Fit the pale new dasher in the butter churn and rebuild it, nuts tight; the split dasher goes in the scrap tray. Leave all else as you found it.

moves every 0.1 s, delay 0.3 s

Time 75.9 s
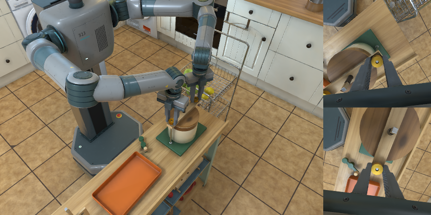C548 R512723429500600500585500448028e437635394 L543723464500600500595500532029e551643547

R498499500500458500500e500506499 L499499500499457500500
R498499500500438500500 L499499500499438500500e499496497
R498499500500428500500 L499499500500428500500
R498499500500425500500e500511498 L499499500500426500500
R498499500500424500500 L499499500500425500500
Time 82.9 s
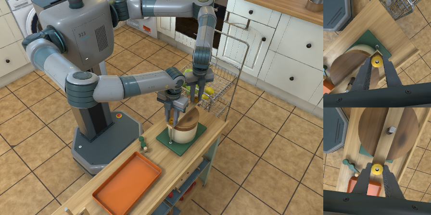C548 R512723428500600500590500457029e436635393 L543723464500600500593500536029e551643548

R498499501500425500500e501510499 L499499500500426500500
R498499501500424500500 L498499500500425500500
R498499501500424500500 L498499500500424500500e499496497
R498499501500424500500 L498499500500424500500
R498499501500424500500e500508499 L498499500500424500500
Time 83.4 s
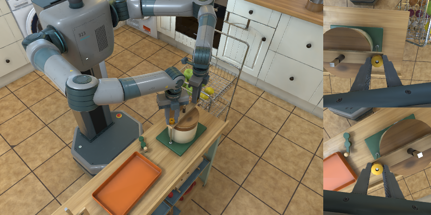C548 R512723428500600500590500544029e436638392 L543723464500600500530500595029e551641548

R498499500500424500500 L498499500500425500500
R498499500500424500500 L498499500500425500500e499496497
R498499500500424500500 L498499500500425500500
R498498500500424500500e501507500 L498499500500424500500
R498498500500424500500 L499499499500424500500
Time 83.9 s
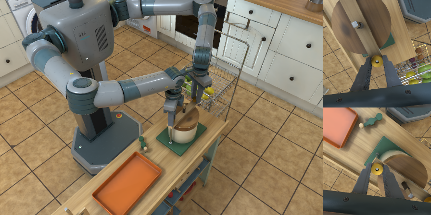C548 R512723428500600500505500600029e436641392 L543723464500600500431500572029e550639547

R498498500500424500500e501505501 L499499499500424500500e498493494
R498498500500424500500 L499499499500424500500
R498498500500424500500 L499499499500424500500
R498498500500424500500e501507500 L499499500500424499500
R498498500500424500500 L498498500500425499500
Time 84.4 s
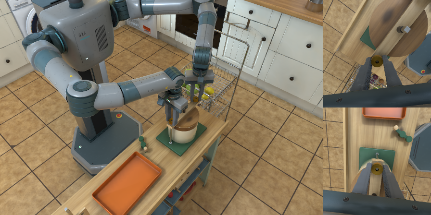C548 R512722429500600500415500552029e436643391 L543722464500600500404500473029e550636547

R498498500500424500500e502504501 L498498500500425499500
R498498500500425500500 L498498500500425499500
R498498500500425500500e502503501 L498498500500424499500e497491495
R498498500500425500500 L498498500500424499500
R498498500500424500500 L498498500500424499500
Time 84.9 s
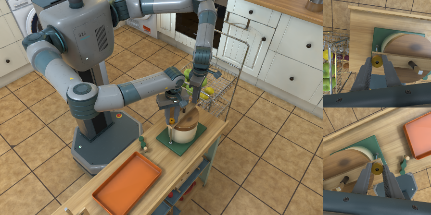C548 R512722429500600500413500450029e435645391 L543722464500600500477500403027e549634546

R498498500500425500500e502505501 L498498500500425500500
R498498500500441500500 L498498500500442500500
R498499500500465500500 L498498500500465500500
R498499500500485500500
hold
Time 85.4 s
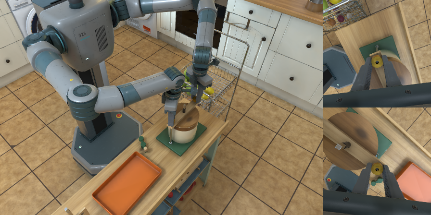C548 R512722429500600500498500400029e435647391 L543722464500600500572500431027e548630546

hold
hold
R498499500500500500510 L499499499500500500512
hold
L499499500
hold
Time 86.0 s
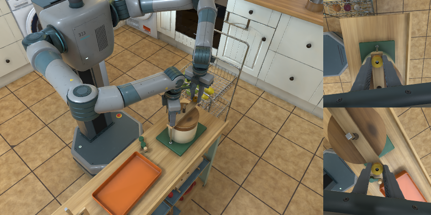C548 R512722428500600500512500401029e435647391 L543722464500600500580500440027e548630545

R499499501500507500500 L499499501500507500500
R499499501500528500500 L499499501500528500500
R499499501500550500500e502497502 L499499501500550500500
R499499500500566500500 L499499500500566499500
R499498500500572500500 L498499500500572499500e501509498
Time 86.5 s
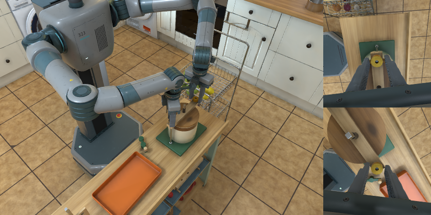C548 R512722428500600500508500400039e435647391 L543722464500600500578500437039e548630545

R499498500500574500500 L498499500500574499500
R498499500500575500500e501497501 L498498500500574500500
R498499500500575500500 L499499500500575500500
R499499500500575500500 L499499500500575500500
R499499500500574500500e502496502 L499500501500575500500
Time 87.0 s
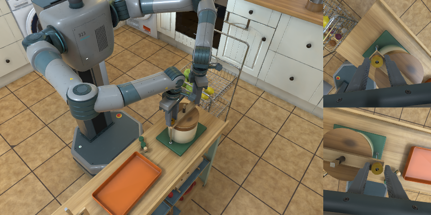C548 R512722429500600500425500434039e435646391 L543722464500600500497500400039e549633546

R499499500500574500500 L499499501500574500500e501508499
R499499500500574500500 L499499500500574500500
R498499501500575500500 L499499500500574500500
R498499501500575500500e503498503 L499499500500575500500e501507498
R499499501500575500500 L499499500500575500500
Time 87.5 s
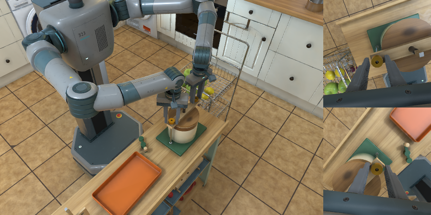C548 R512722428500600500405500532039e435643391 L543722464500600500411500454039e550636547

R499499500500575500500e503495503 L499498500500575500500
R499499500500575500500 L498499501500574500500
R499499500500574500500e502494503 L498499501500574500500e500504497
R498499500500574500500 L499499500500575500500
R498499500500574500500 L499499500500575500500
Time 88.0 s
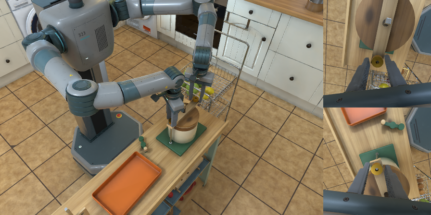C548 R512722429500600500482500598039e436641392 L543722464500600500416500554039e550639547

R498499500501575500500e502496502 L499499500500575500500
R499499500500575500500 L499499500500574500500
R499499500500575500500e502493503 L499499500500574500500
R499499501500574500500 L498499500500575500500
R499499501500574499500e502492503 L498499501500575499500e500504498
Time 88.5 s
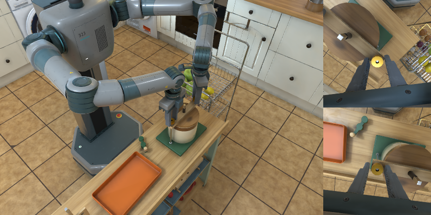C548 R512722428500600500577500564039e436638392 L543722464500600500506500600039e550641548

R499499501500571499500 L498499500500572499500
R499498500500555499500 L499498500500554499500
R498499500500535500461 L499499500500534500461
L499499500500516500500
R498499501500506500500
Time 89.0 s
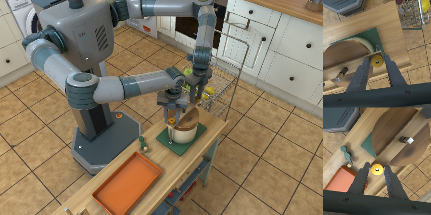C548 R512722429500600500594500467039e436635393 L543722464500600500589500545039e551642548

hold
R498499501500496500500 L499499500500497500500
R498499501500476500500 L499499500500476500500
R498499501500453500500e501507500 L499499500500453500500e500498498
R498499501500435500500 L499499500500435500500
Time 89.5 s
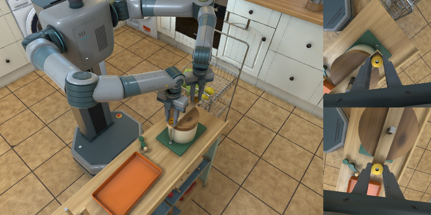C548 R512722428500600500585500447029e436635393 L543722464500600500597500526028e551643548

R498499501500427500500 L499499500500428500500
R498499501500424500500e501510499 L499499500500425500500e499496496
R498499501500424500500 L499499500500425500500
R498499501500423500500 L499499500500424500500
R498499501500424500500e502509500 L499499500500424500500
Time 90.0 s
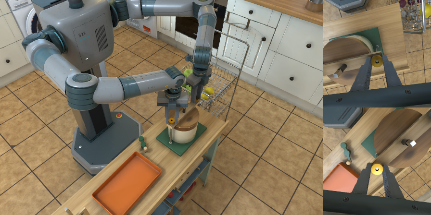C548 R512722428500600500599500515029e436638392 L543722464500600500556500583028e551642548

R498499501500423500500 L499499500500424499500
R498499500500423500500 L499499500500425499500e499496497
R498499500500423500500 L499499500500425500500
R498499500500424500500e502507501 L499499500500425500500e499494496
R498499500500424500500 L499499500500424500500
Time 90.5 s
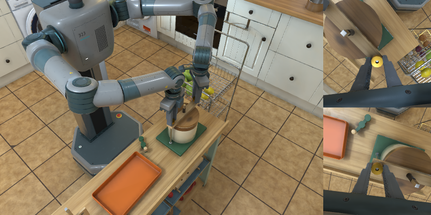C548 R512722428500600500534500594029e436641392 L543722464500600500454500589028e550640547

R498499500500424500500 L499499500500424499500
R498499500500423500500e501507500 L499499500500424499500
R498499500500423500500 L499499500500424499500
R498499500499424500500 L499499500500424499500e498493496
R498499500499424500500 L499499500500425499500
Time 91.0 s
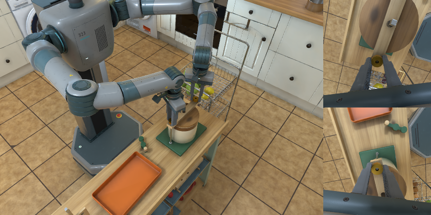C548 R512722429500600500434500575029e436643391 L543722464500600500400500503028e550637547

R498499500500424500500e502506501 L499499500500425499500
R498499500500424500500 L499499500500425499500
R498499500500425500500e500503500 L499499500500424499500
R499499500500425500500 L499499500500424500500e497491494
R499499500500425500500 L499499500500424500500
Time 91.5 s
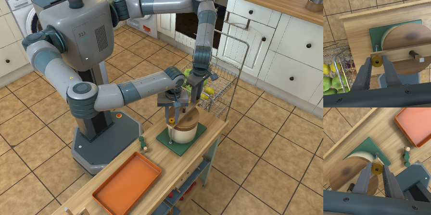C548 R512722429500600500406500467029e436645391 L543722464500600500459500409028e549634547

R499499500500424500500 L499499500500425500500
R499499500500426500500e500504500 L499499500500426500500
R499498500500444500500 L499498500500444500500
R499496501500467500500 L499496500500467500500
hold
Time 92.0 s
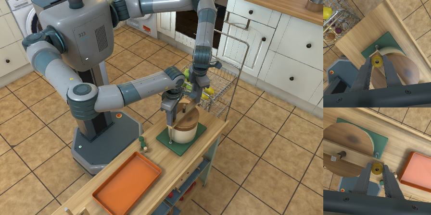C548 R512722428500600500473500404029e436647391 L543722464500600500551500414028e548630546

hold
R498498500
hold
hold
hold
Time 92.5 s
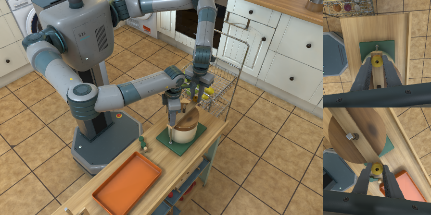C548 R512721429500600500512500401029e436646391 L543721464500600500580500440028e548629545

R499488501
R498478500 L498497500
R496475494500504500500 L498488500
R492482487500509500500 L498478502
R489494480500517500500 L497476507
R487504476500525500500 L495482514500501500500
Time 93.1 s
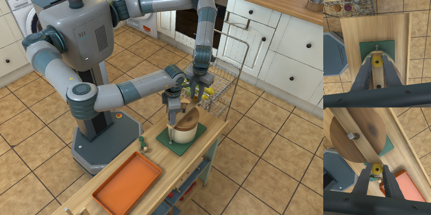C548 R512716428500600500511500401029e435643391 L543721464500600500580500440028e548629545

R485513471500535500500e481508486 L493494523500503500500
R484521467500544500500e479510485 L491506532500505500500
R483530465500552500500e479515485 L489519541501507500500
R483539465500559500500e479519486 L488529546501508500500
R485547471500563500500 L488540545501509500500
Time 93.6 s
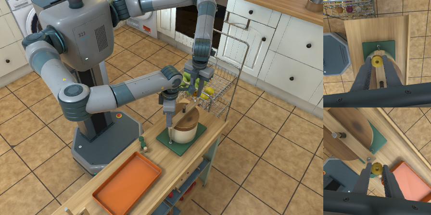C548 R507718418500600500474500404029e428644386 L541716470500600500579500438028e548626552

R488554477499565500500 L489549540500510500500e507528527
R492557485499566500500 L492556531500510501500e506529514
R494559490499565500500 L494561522500510501500
R496558494500563500500 L496564514500510500500
R497554497500559499500 L497565508500510500500
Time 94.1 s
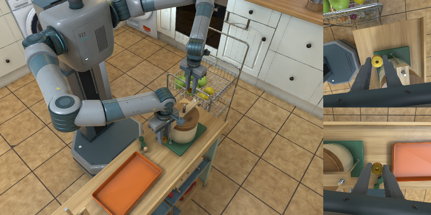C548 R502735407500600500413500450029e422654381 L538730485501600500571500430028e551634565

R498547499500551499500 L498562504500510500500
R499541500499543499500 L498557502500509500500e501535484
R499535500499532500500e505522507 L499546501500507499500e500527487
R499530501500522500500e506518507 L499535500e500521489
R499523500500512500500 L499524500e499517491
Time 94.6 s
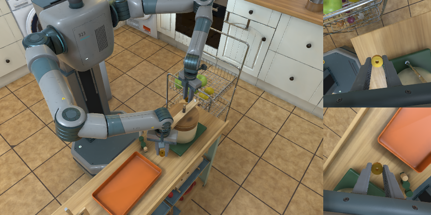C548 R501758405500600500405500531029e422668383 L537756490499600501561501420028e553649562

R498519501 L499518501e500512494
R499511500 L498511501
L499505500499500500500
hold
L499499500
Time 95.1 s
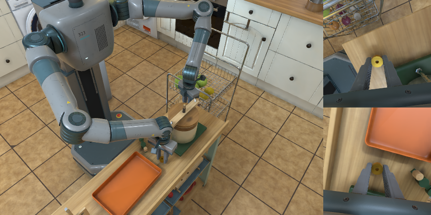C548 R501770405500600500416500554029e423673385 L537770490500600501557501418028e552655559

hold
hold
R499499501500500500517 L499499500500500500518
hold
hold
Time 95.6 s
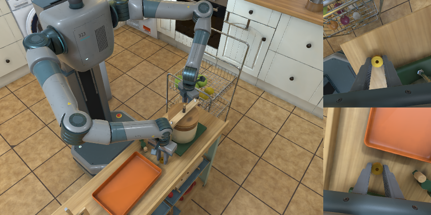C548 R501770405500600500416500554029e423674384 L536770490500600500557500418028e552656560

hold
R498492500 L499492501500500500510
R498480500 L499481501
R496464497499496499500 L499467500499506500500
R491451492496489497500 L498457498498517501500
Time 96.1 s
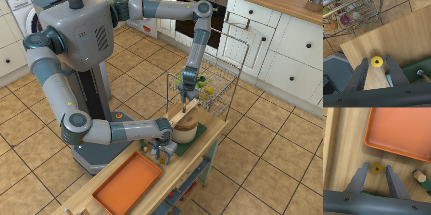C548 R501770405500600500416500554046e423674384 L536770490500600500557500418056e552656560

R484443486493481495500e477461482 L497453497496531502500e500473516
R475441479489474494500 L496452495494542503500e499473516
R469442474487470494500 L496452493492549503500
R464445470486468494500 L495453491490552503500
R462447468485468495500 L495454488489553502500
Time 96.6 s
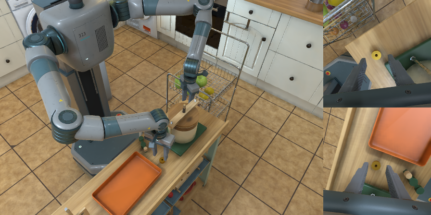C548 R496749400506599492406509534046e416661378 L536752489497600496525497403056e553646565

R461449467484468497500 L495455486488553501500
R460450466483468498500 L495455482488553500500e499489509
R459452465482468499500 L494457480487553498500e499491505
R457453464481469500500 L494458476486553497500e499491498
R456454464480470501500 L492460474484553496500
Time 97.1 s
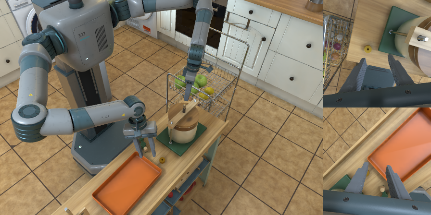C548 R482730388519596478402517491046e393646370 L535736484489598486460483410056e552640573

R457455465480472502500 L492462470483552495500
R459457467481474503500 L492466467482551495500
R464464472484479503500 L491470464482551493500
R471472477488485502500e456493504 L491473462481551492500
R480481485493492501500 L491476460480550491500
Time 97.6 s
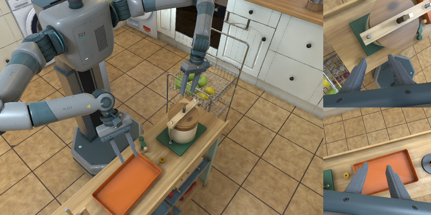C548 R465711373531587463415508448046e366638368 L532720473480595477410473466056e552638572

R489489492 L491480459480548491500
L491485460480544491500e501513474
L492489463482538491500e500512474
R499499501 L493493467485530492500e499509474
L493495471489522494500
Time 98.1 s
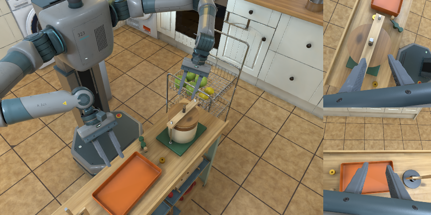C548 R457704367535584458423500436046e353636369 L528711457472591468409485538056e552642563

L495497478493513496500
L496498487496507498500
hold
hold
hold
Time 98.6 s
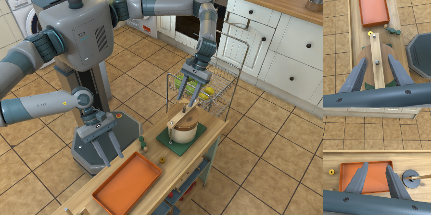C548 R457704367535584458423500436046e353636369 L526709445469588464424500565056e552644555

R500499501
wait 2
L500499502
R500499502
hold
L500499502
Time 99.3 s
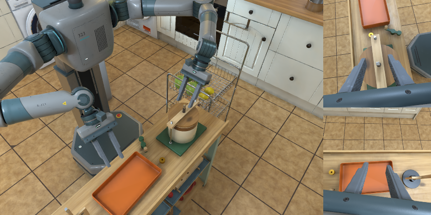C548 R457704367535584458423500436046e353636369 L526709445469588464425500566056e552645554

R500498501
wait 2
L499508501
L499517501
L499525501
L500527501
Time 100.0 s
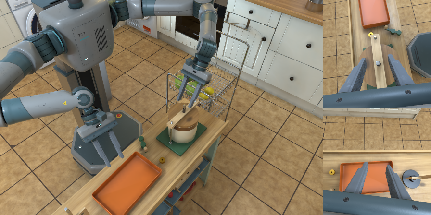C548 R457704367535584458423500436046e353636369 L526709445469588464425500566056e552645555

L500528501
L500528502
L499526502
L499522502
L500514501
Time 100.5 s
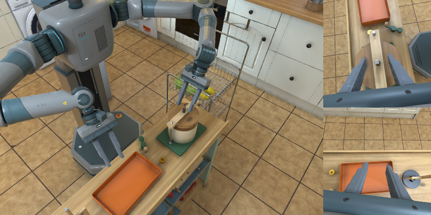C548 R457704367535584458423500436046e353636369 L526719445468588464425500566056e552651554

L500507501
L500502501499499500500
L499500501499499500460
L499499501500500500460
L500499501500500500460
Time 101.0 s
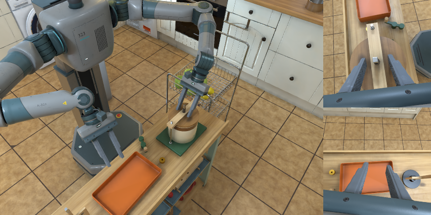C548 R457704367535584458423500436046e353636369 L526726445468588464425500566056e552654554

L500499501500500500468
hold
hold
hold
hold
